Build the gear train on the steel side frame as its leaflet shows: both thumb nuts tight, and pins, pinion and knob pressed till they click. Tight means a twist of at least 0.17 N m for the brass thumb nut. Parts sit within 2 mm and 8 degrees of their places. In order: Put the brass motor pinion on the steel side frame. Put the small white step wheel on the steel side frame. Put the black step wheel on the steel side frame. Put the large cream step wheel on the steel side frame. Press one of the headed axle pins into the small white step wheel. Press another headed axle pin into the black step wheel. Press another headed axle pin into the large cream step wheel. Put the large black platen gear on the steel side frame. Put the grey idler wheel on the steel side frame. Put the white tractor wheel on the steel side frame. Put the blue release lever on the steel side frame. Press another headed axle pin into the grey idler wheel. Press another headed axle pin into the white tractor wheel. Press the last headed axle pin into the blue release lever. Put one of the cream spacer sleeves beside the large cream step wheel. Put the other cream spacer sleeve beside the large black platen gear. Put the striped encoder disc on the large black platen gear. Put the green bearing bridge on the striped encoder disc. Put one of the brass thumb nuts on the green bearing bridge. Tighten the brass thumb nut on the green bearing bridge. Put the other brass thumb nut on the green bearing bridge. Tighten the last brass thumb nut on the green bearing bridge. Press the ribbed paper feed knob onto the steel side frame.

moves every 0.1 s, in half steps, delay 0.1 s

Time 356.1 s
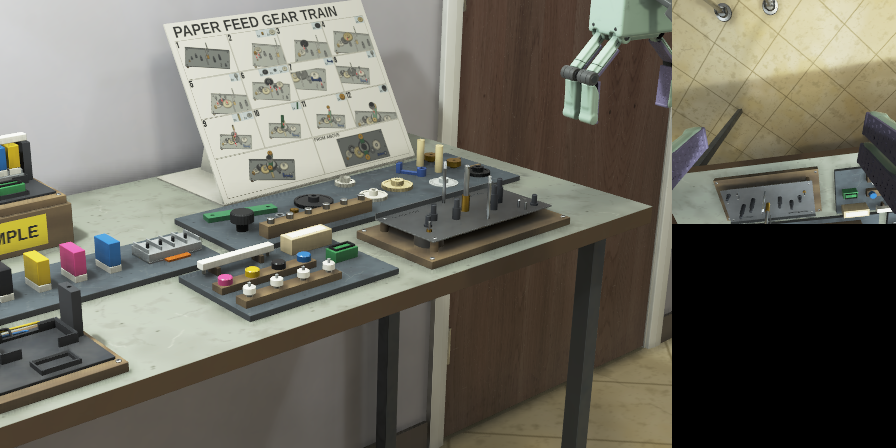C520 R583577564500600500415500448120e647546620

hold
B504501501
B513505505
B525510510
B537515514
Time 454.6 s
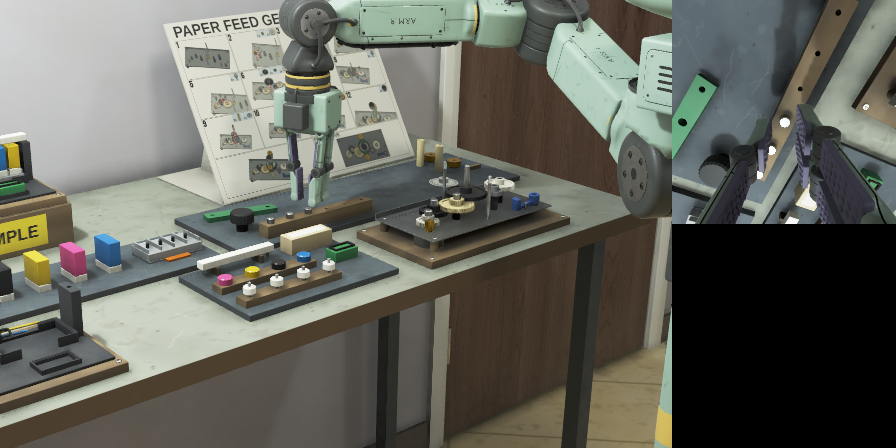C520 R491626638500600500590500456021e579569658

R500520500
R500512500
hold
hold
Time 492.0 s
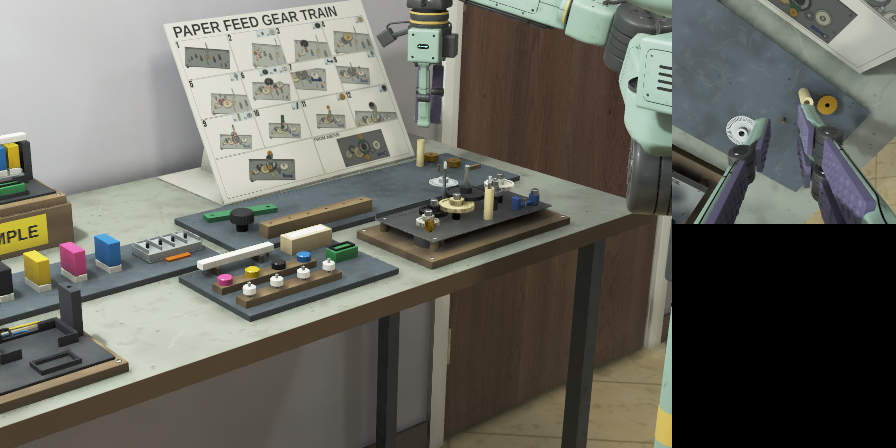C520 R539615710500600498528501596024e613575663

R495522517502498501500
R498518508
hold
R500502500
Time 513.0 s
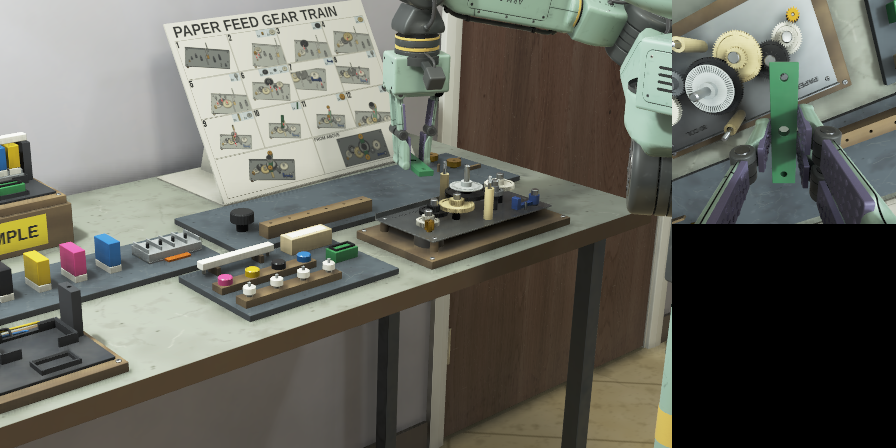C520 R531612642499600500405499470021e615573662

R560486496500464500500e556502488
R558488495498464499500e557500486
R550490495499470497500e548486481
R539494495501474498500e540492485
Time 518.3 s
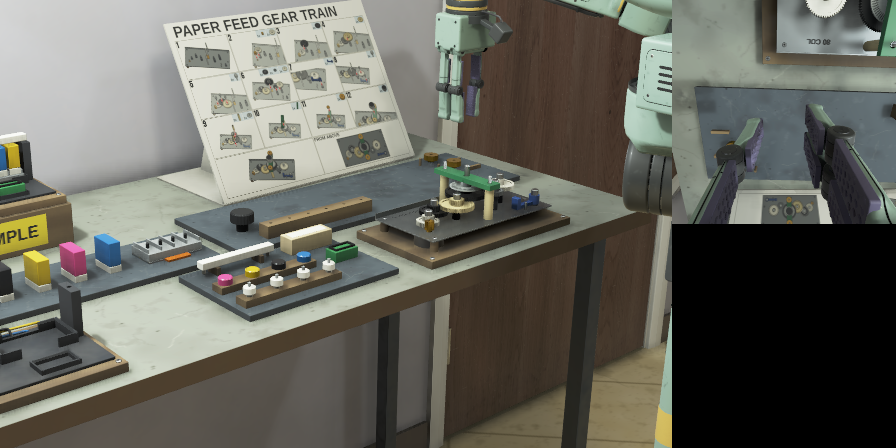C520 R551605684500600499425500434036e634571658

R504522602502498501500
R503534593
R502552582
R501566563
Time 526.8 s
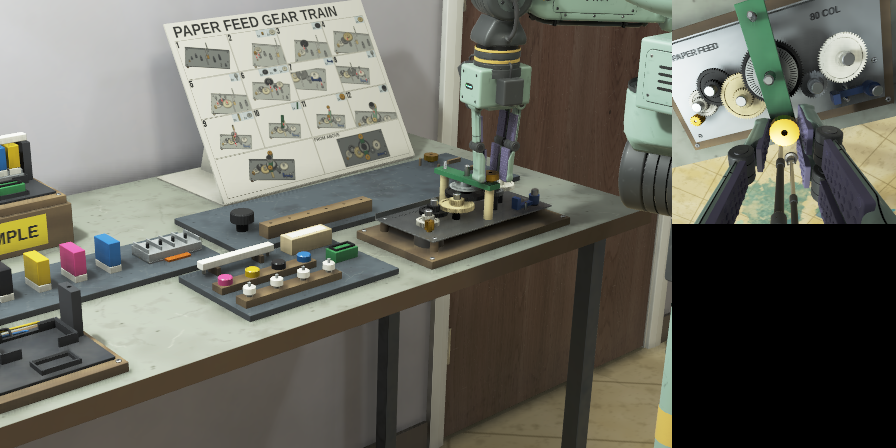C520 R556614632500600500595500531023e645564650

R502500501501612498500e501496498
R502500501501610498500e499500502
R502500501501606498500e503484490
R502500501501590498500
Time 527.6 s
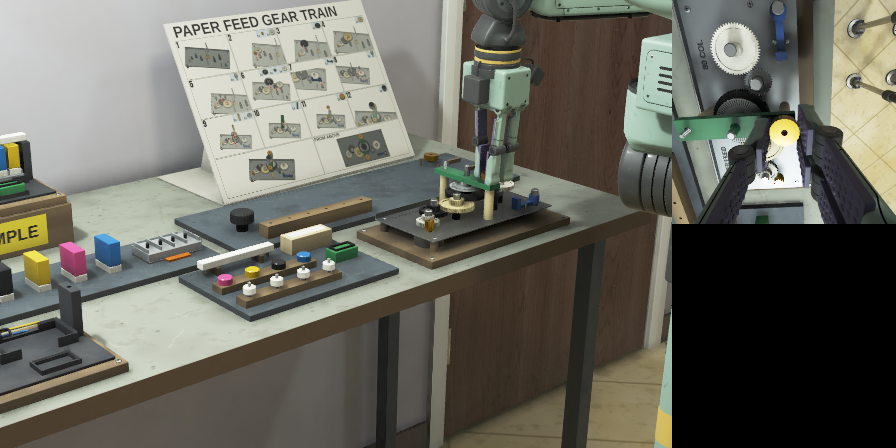C520 R556614632499600500558501419023e646557645

R500502500500498500510
R500502500500492500508
R500502500498474499500
R500500500500452500500
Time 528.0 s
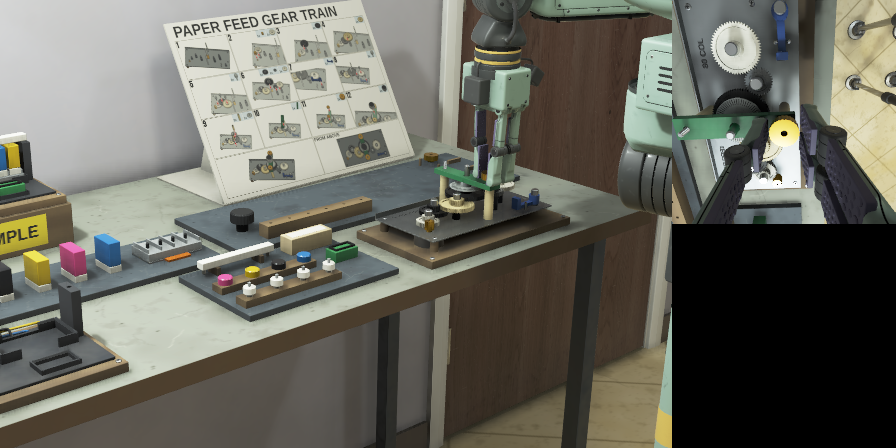C520 R556615632499600500560501420028e646557645

R500500500500426500500e487550534
R500500500500402500500
R499500502500392500500
R500500500500390500500e484542524
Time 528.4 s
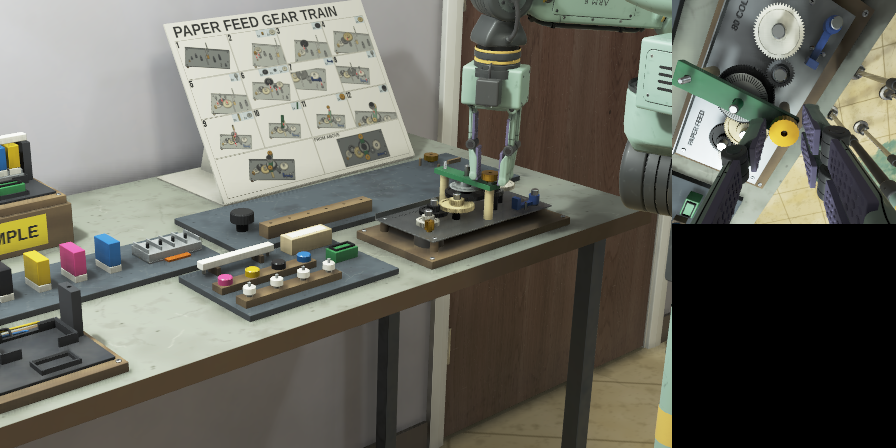C520 R556615632499600500592500462031e644567652

R500500500500390500500e490520512
R500500500502388501500e497506503
R500500500502388501500e501496498
R501500498500390500500e501492496
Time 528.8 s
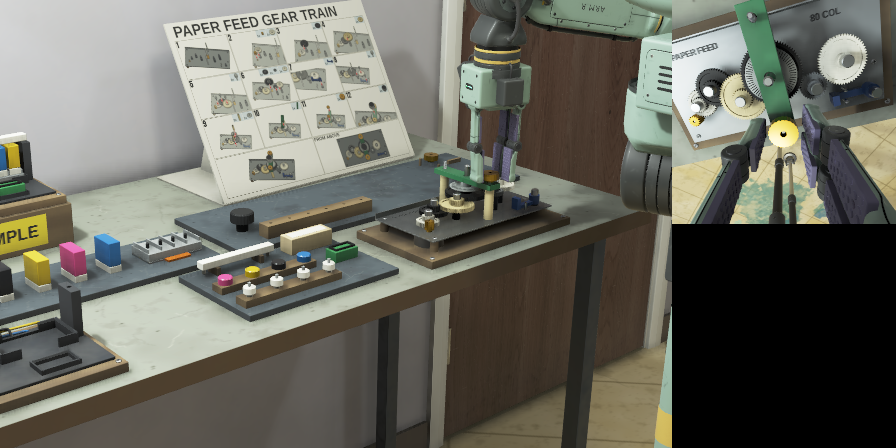C520 R556615632500600500586500551031e642573655

R500500500500388500500e501496498
R500500500500390500500e500500500
R500500500500388500500e501496498
R500500500500390500500e497506503
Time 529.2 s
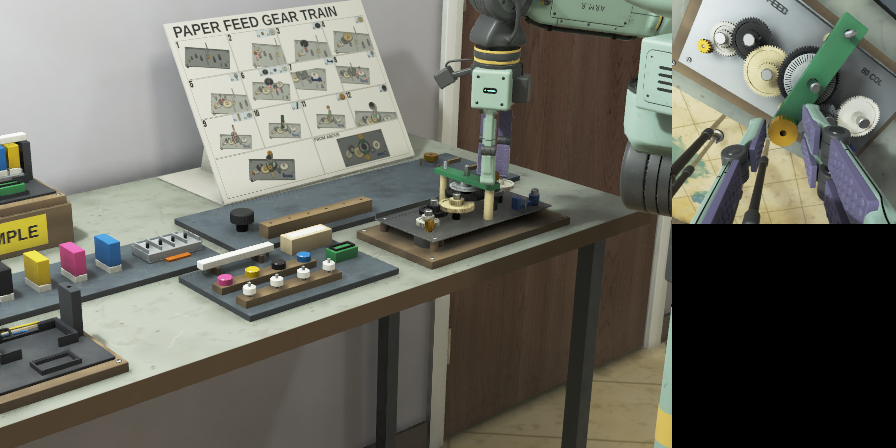C520 R556615632500600500530500595031e642572655

R500500500500390500500e496508505
R500502500500390500500e500500500
R500500500500390500500e503494497
R500500500500390500500e501496498
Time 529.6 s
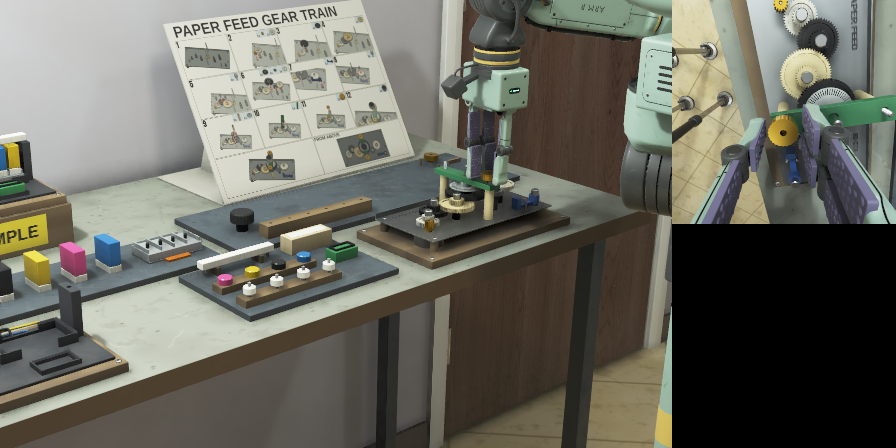C520 R556615632500600500441500581031e641573655

R500500500500388500500e500500500
R500500500500390500500e503498499
R500500500498390499500e503494497
R500500500498388499500e499506504
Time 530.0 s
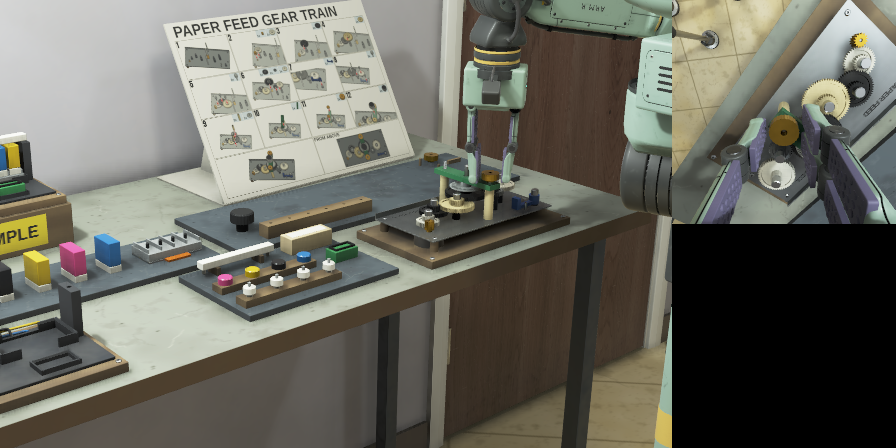C520 R556615632500600500401500511031e642572655

R500500500500390500500e499506504
R500500500500390500500e500498500
R500500500500392500500e500500500
R500500500499394502500e504502499
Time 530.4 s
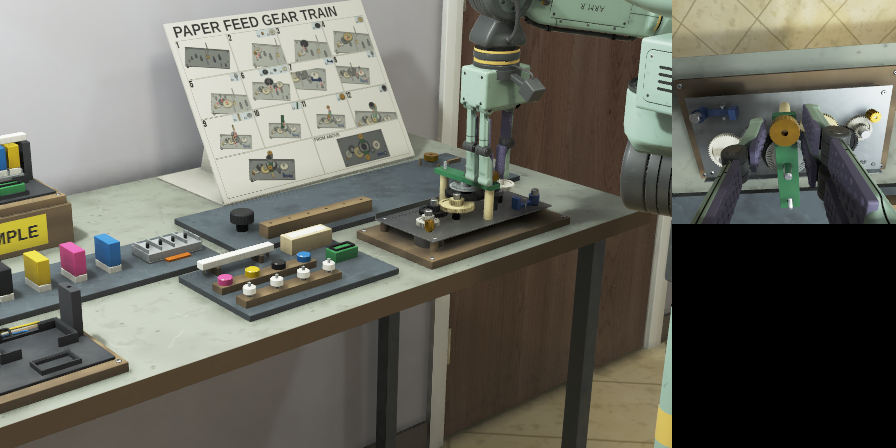C520 R556615632500600500419500442031e641573655

R500500500499412502500
R500500500500438500469
R500500500500466500500e491516508
R500500500500488500500
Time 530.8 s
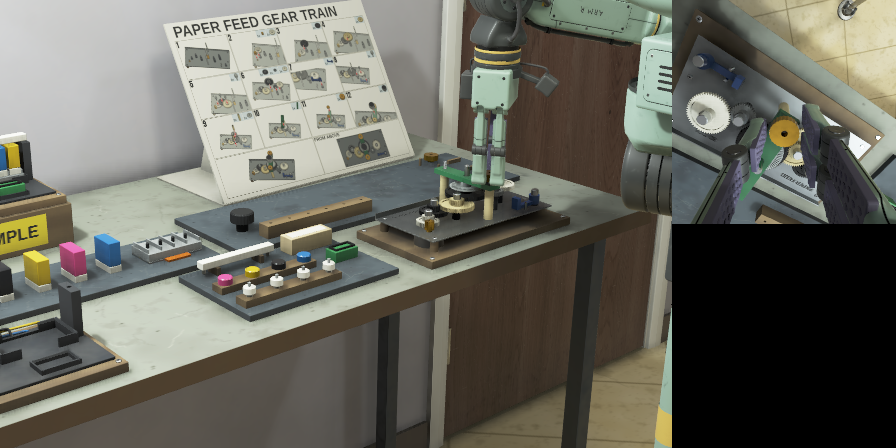C520 R556615632500600500473500404028e641576656

R500500500503520499500
R500500500501550498500
R500500500500580500500e518450474
R500500500500600500500
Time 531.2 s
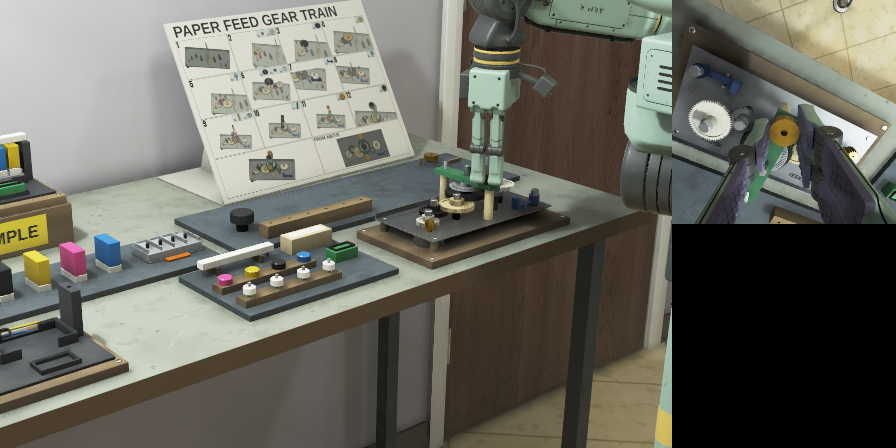C520 R556615632500600500452500412023e641574655

R500500500500608500500
R500500500500610500500e508466480
R500500500500610500500e501494496
R500500500500612500500e497504501
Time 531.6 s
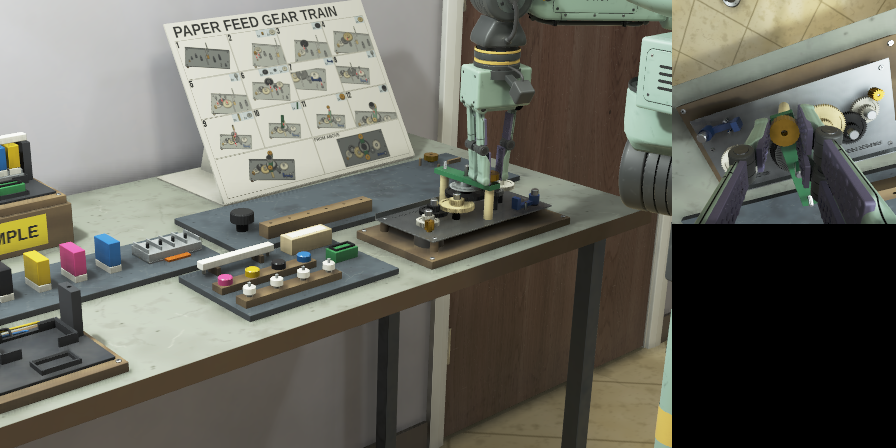C520 R556615632500600500407500464022e645563649

R500500500501612498500e498498499
R500500500501610498500e498496499
R500500500500610500500e497502501
R499500502500612500500e497502501
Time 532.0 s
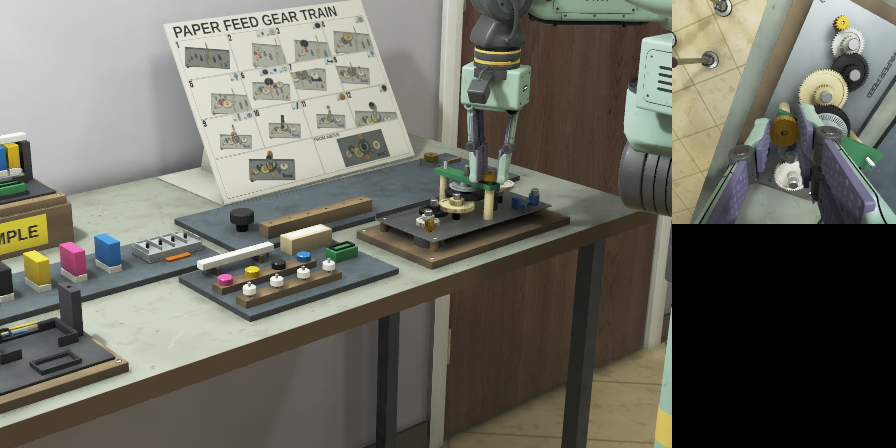C520 R556615632500600500415500553022e645563649

R499500502500612500500e498498499
R499500502500610500500e501496498
R499498502500610500500e497502501
R499498502500612500500e496512507
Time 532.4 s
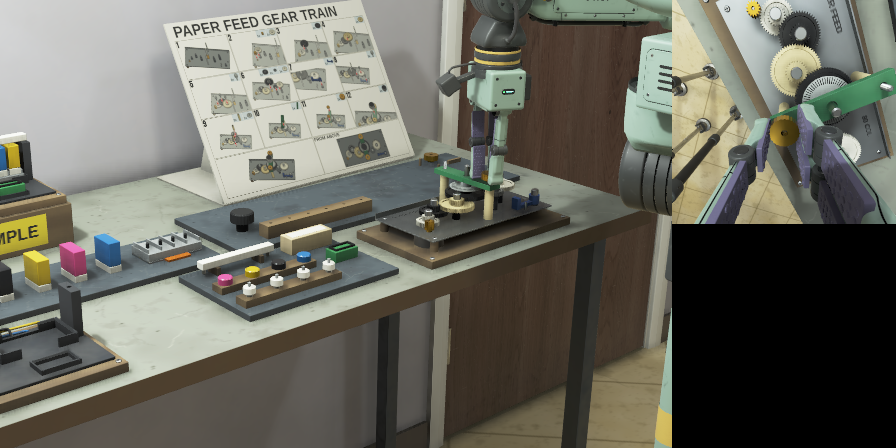C520 R556615632500600500482500598022e645563649

R499498502500614500500e496510507
R499498502498612499500e497502501
R499498502498612499500e501496498
R499498502500610500500e502492494
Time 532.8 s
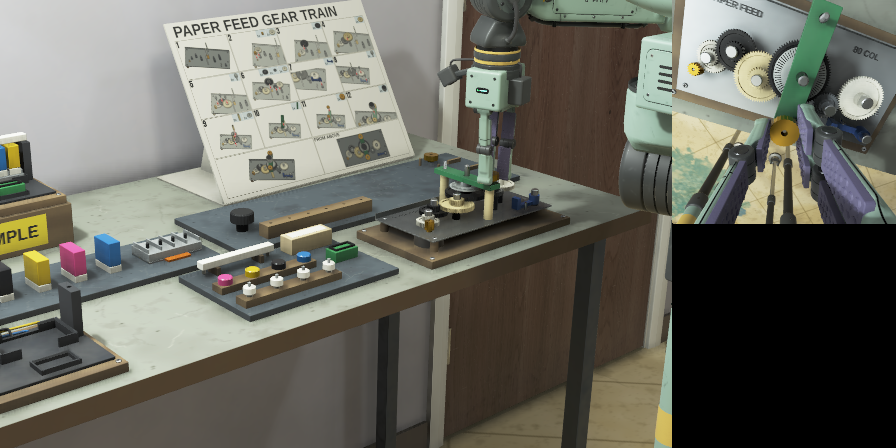C520 R556615632500600500562500579022e644564650

R499498502500612500500e500502500
R501498503500612500500e500504500
R501498503501610498500e500498500
R501498503501610498500e497500501
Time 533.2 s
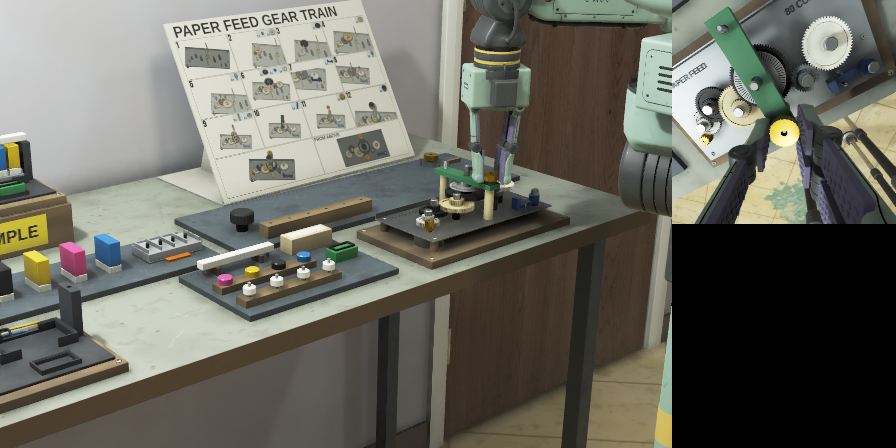C520 R556615632500600500600500507022e645564650

R500498500501610498500e499492497
R500498500501606498500e500486494
R502498501501590498500e504478487
R502498501500568500500
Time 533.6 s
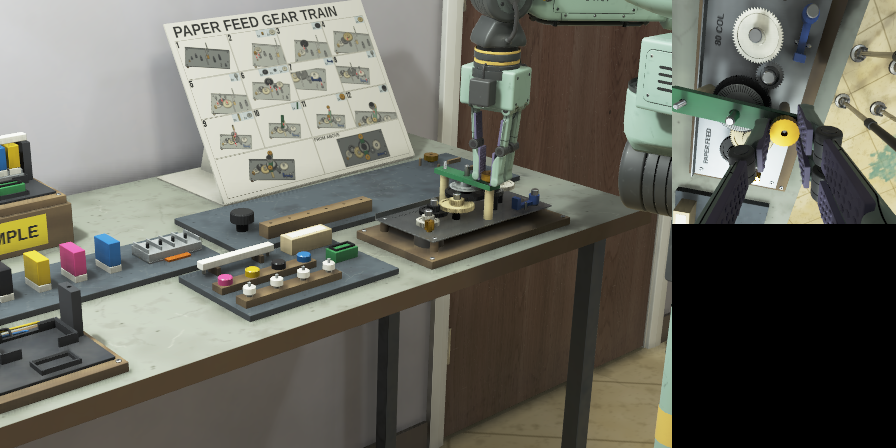C520 R556615632500600500575500434022e645563649

R502498501500536500500
hold
hold
R500498500500496500510
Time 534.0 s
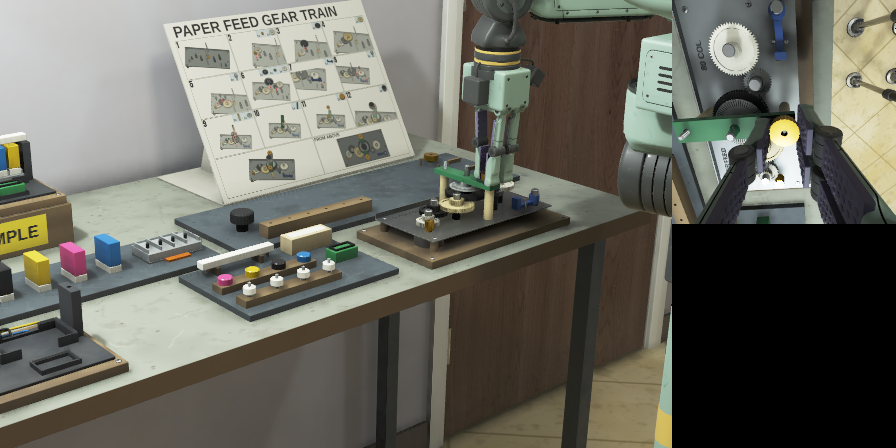C520 R556615632499600500558500418022e646559646

R500498500500492500508
R500498500500474500500
R500498500500452500500
R500500500500424500500e488550532
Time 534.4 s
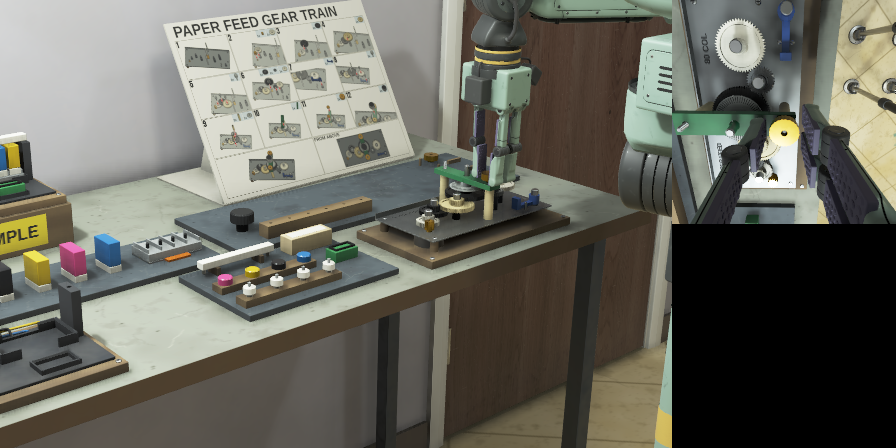C520 R556615632499600500565500424031e646560647

R500502500500402500500
R500502500500392500500
R500500500500390500500e486530517
R500500500500388500500e497500501
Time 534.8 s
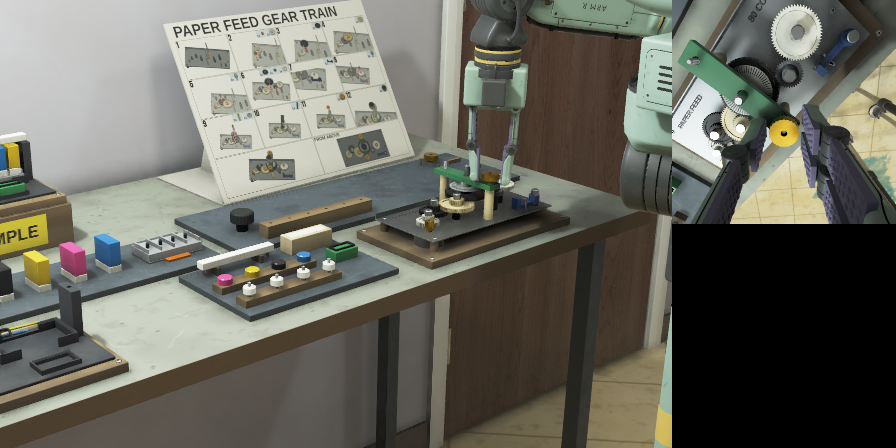C520 R556615632499600500600501491031e642572654

R500500500500388500500e497502501
R500500500500390500500e494508505
R500500500500390500500e500498500
R501500498502390501500e501490496
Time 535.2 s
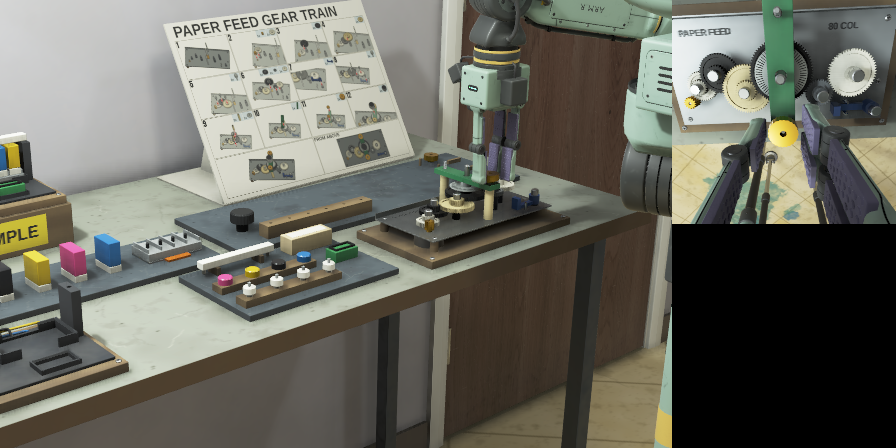C520 R556615632500600499574500567031e642573655

R501500498500388500500e500498500
R500500500500390500500e497502501
R499500502499390502500e503496497
R500500500499388502500e504492495
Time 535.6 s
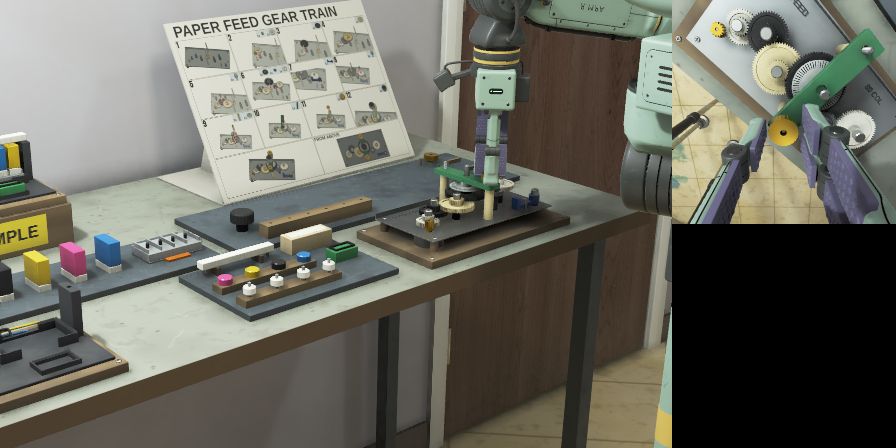C520 R556615632500600500500500600031e641573655

R500500500500388500500e497506503
R500500500500388500500e497508503
R500500500500388500500e500500500
R500500500500388500500e500498500
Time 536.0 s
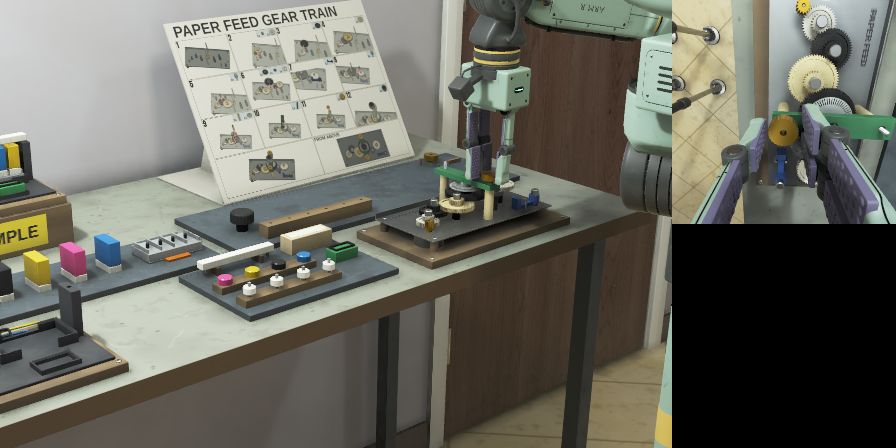C520 R556615632500600500426500567031e641573655

R500500500500390500500e500500500
R500500500500388500500e503496499
R500500500500390500500e503492497
R500500500500390500500e498498499
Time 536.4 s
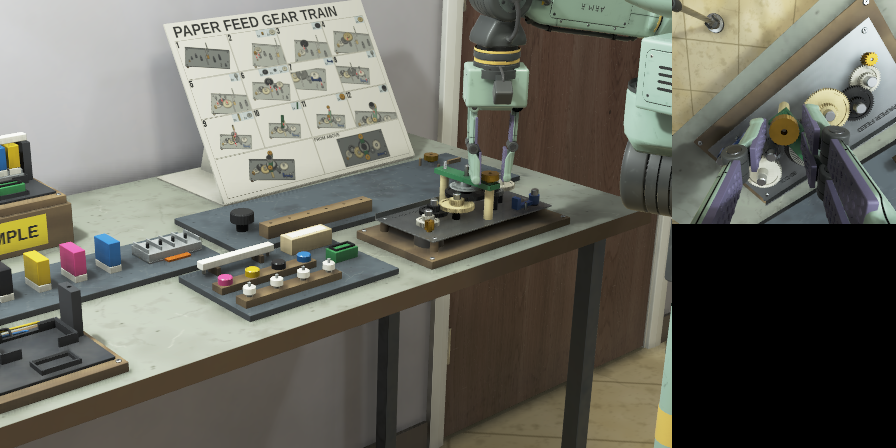C520 R556615632500600500400500501031e642573655

R500500500500388500500e499504502
R500500500500390500500e499504502
R500500500500394500500e499508504
R500500500500414500500e503498499
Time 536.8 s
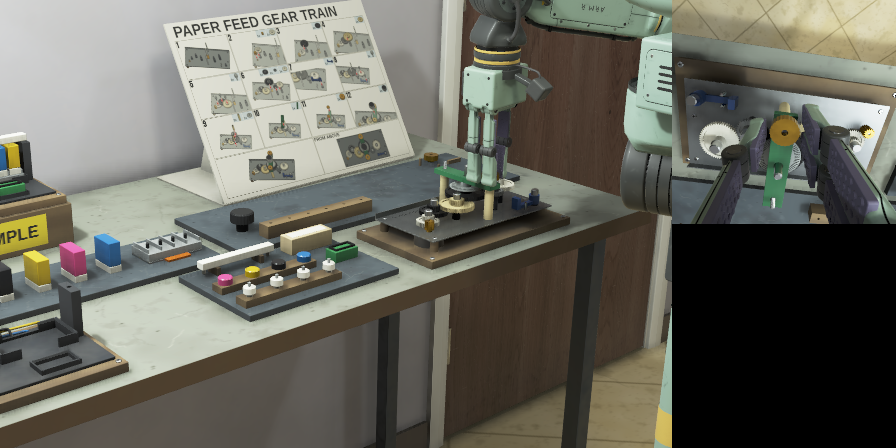C520 R556615632500600500440500420031e642573655

R500500500500438500469e503494497
R500500500500464500500
R500500500500490500500
R500500500500520500500
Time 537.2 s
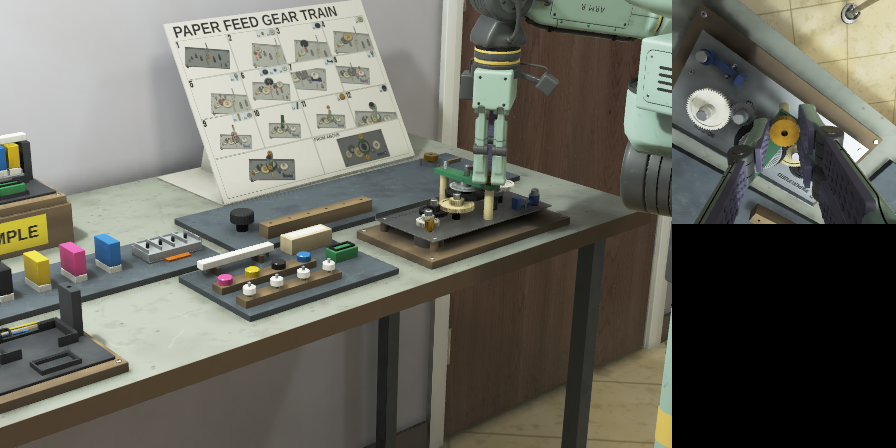C520 R556615632500600500476500403024e642573655

R500500500500550500500
R500500500500578500500e515450473
R500500500500600500500
R500500500500608500500e508466480
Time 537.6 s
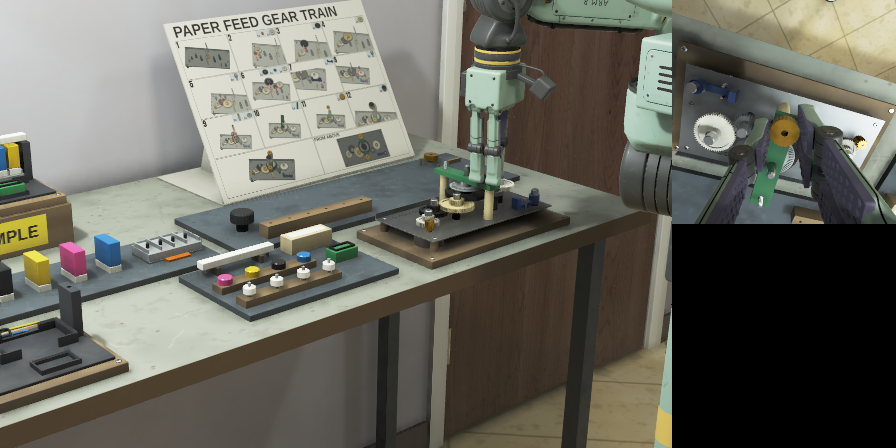C520 R556615632500600500437500423023e643567652

R499500502500612500500e501498498
R499500502500612500500e497506503
R499500502501610498500e497498501
R499500502501612498500e499492497
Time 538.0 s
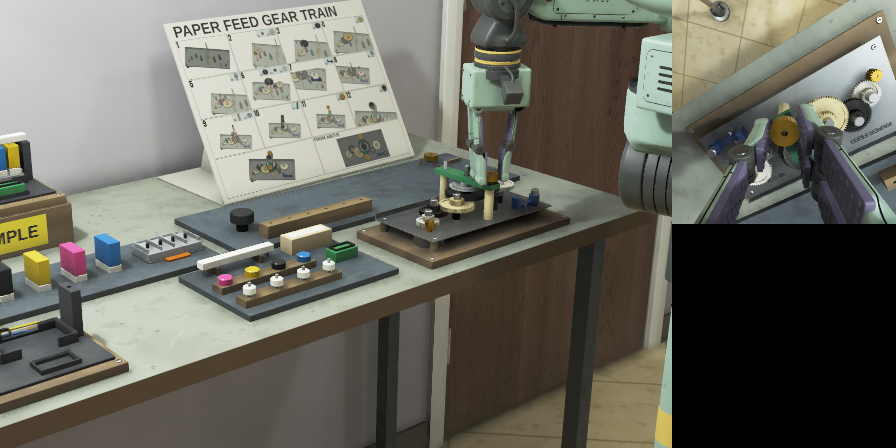C520 R556615632500600500401500484023e645564650

R499500502500610500500e498500499
R499500502500610500500e499504502
R499500502501612498500e498496499
R499500502501610498500e498496499
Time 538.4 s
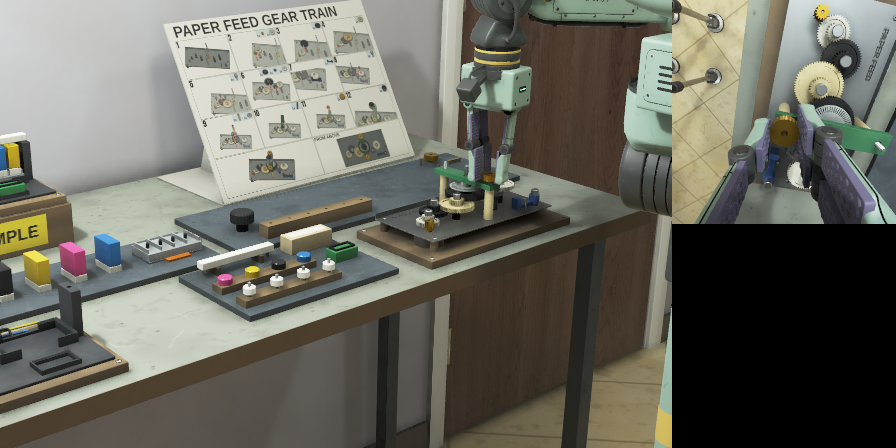C520 R556615632500600500429500570023e645563649

R499500502501612498500e499504504
R499500502500612500500e499506504
R501498503500610500500e501498498
R501498503500612500500e501496496
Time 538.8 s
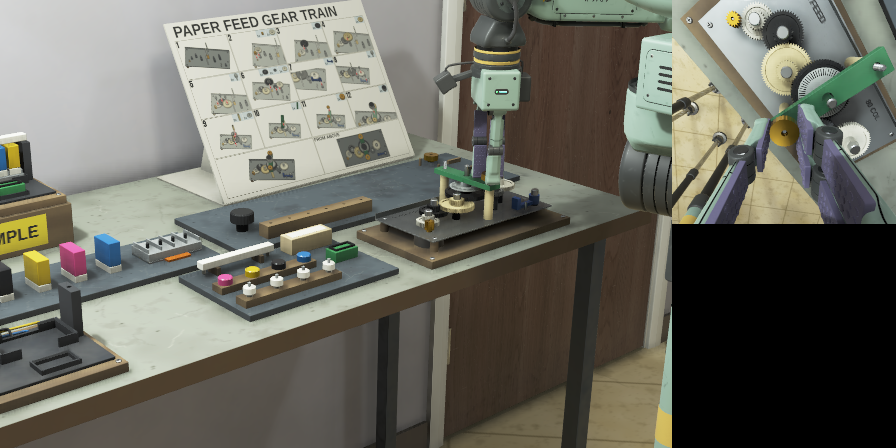C520 R556615632500600500503500600023e644563650

R501498503500614500500e501500498
R501498503501614498500e499502502
R501498503501610498500e500498500
R502498501500610500500e501498498
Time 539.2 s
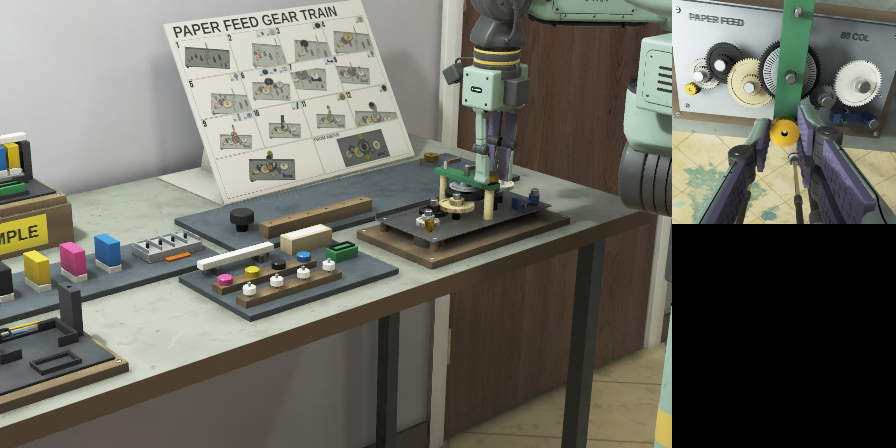C520 R556615632500600500577500564023e645563649

R502498501500612500500e500500500
R502498501501610498500e499502502
R502498501501608498500e501496498
R502498501500612500500e501494496
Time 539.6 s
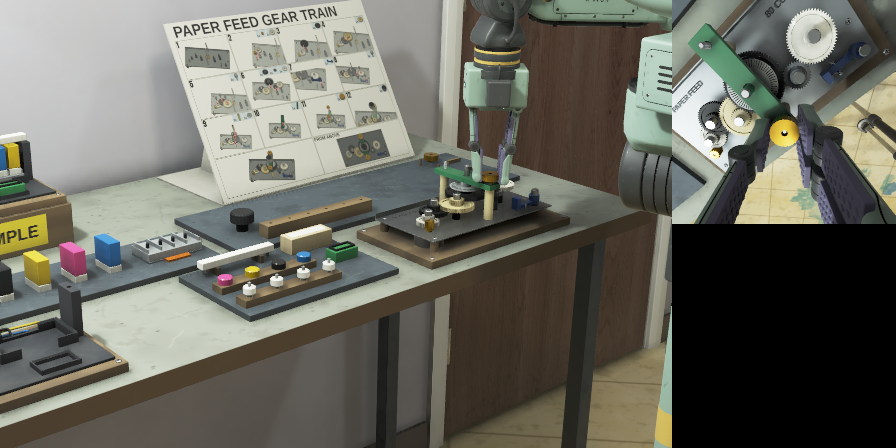C520 R556615632500600500599501487023e645563649

R502498501498608499500e501494496
R500498500498588499500e499494497
R500498500501566498500
R500498500501534498500
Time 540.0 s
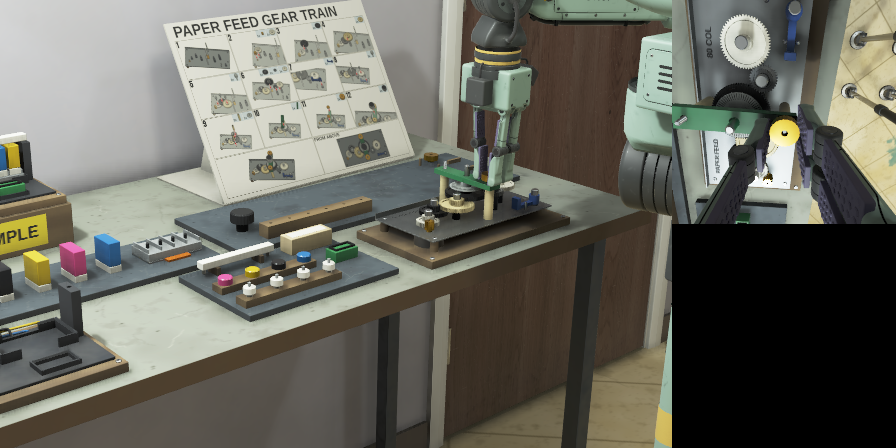C520 R556615632499600500570500428023e645562649

R500498500500512500500
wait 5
R500496500
hold
hold
R501496498500496500510
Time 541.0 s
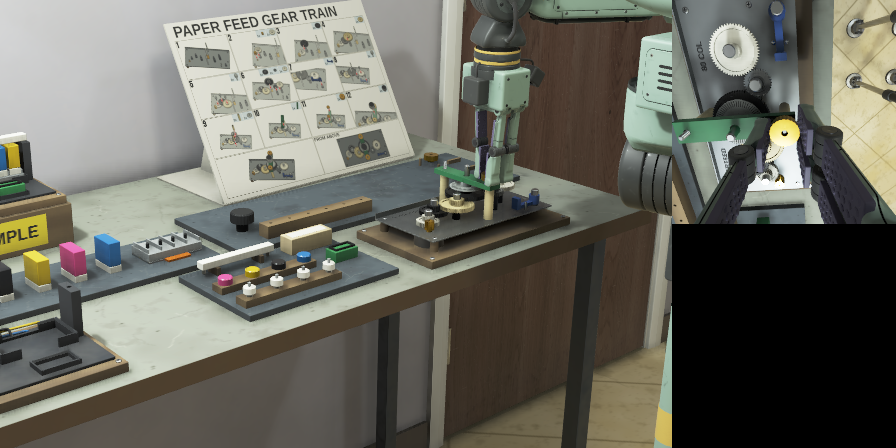C520 R556615632500600500558500418023e645559647

R501496498500492500508
R500496500500474500500e496522513
R502500501500452500500
R502502501500426500500
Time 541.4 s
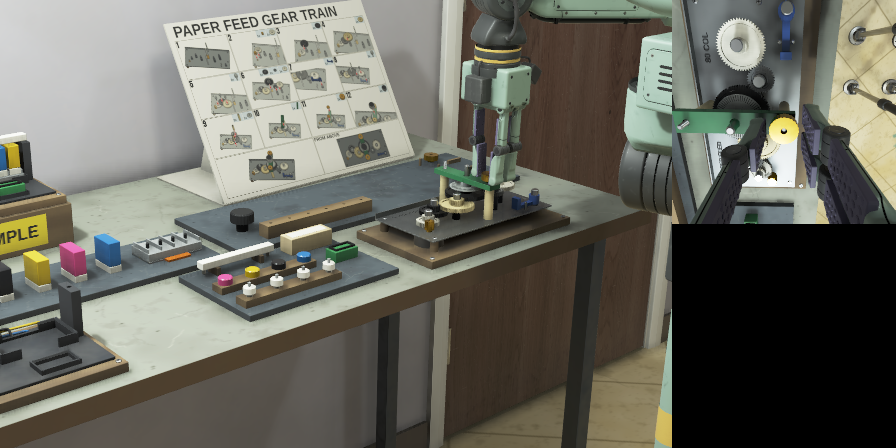C520 R556614632500600500569500427031e645561648

R500500500500402500500
R500500500500392500500e482546526
R500502500500390500500e488524513
R500502500500392500500e497504503
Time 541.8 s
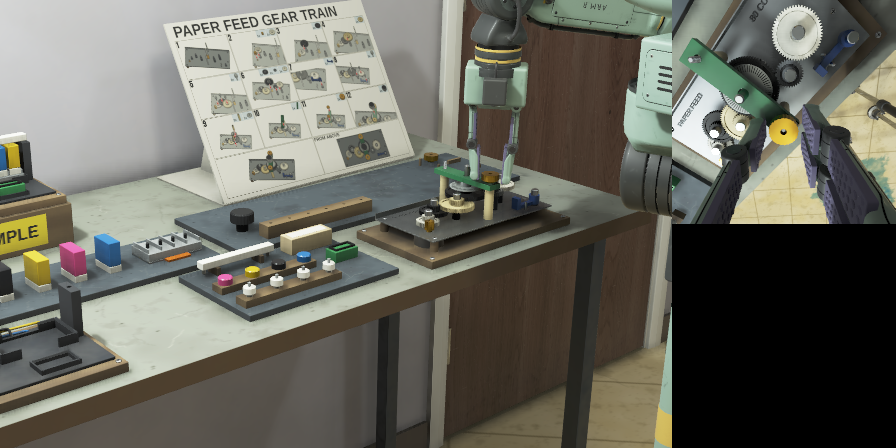C520 R556614632499600500600501491031e642572654

R500500500500388500500e501494498
R500500500500390500500e501492496
R500500500500390500500e497506503
R500500500500388500500e499506504
